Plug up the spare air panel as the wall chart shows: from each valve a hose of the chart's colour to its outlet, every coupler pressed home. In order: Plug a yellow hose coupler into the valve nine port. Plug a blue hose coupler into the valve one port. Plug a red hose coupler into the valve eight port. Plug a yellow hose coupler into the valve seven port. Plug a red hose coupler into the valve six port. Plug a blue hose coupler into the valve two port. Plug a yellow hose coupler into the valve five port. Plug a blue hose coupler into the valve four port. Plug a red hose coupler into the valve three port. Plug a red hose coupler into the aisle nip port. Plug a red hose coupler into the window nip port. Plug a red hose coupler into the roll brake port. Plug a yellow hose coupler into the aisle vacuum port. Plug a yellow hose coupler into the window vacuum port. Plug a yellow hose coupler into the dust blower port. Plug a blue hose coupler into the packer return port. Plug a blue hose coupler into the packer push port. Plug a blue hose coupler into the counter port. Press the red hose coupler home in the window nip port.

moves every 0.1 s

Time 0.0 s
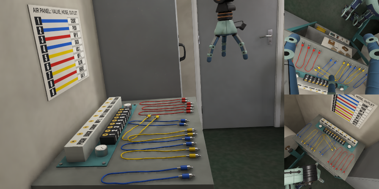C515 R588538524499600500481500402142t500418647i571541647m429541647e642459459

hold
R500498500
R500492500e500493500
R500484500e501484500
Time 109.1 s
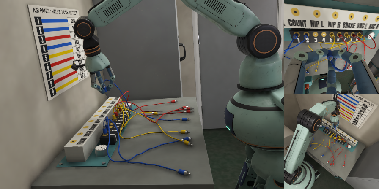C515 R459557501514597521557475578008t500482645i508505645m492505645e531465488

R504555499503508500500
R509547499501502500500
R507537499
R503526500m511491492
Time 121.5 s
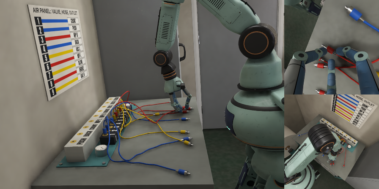C515 R539595534527596496405527516024t500480647i517510647m482510646e549454519

R503507499
R503504500
R504503500
R504504499
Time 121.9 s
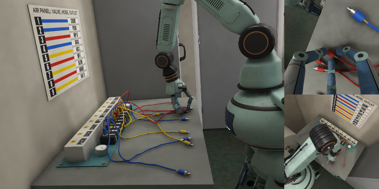C515 R540596534527596496405527516023t500481646i517510647m482510646e548455520

R504504499t500498501
R503504500t500497502
R502504500t500496502
Rt500495502
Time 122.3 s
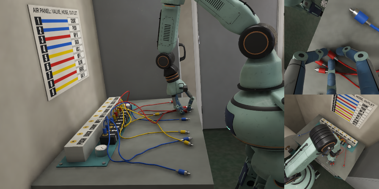C515 R541597534527596496405527516023t500482645i517510647m482510646e548455520

Rt500495502
Rt500496502
hold
Rt500499502
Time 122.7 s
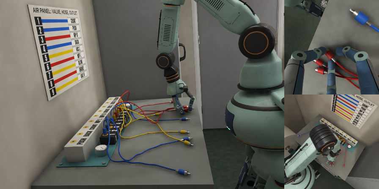C515 R541597534527596496405527516026t500476647i517509646m482510646e548455520

Rt500501501
R501502500t500502501i501501501
R502502500t500503500m500501501
Ri501501501
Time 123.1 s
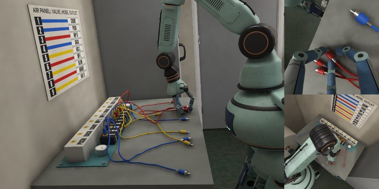C515 R542597534527596496405527516025t500478648i517510647m482510646e548455520

Rt500502499
Rt500502499
Ri501501500
hold
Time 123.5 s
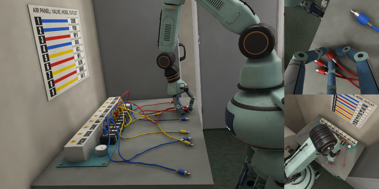C515 R542597534527596496405527516025t500479647i517510647m483510647e548455520

Rt500502499
Ri496498500m505497500
hold
Rt500501500
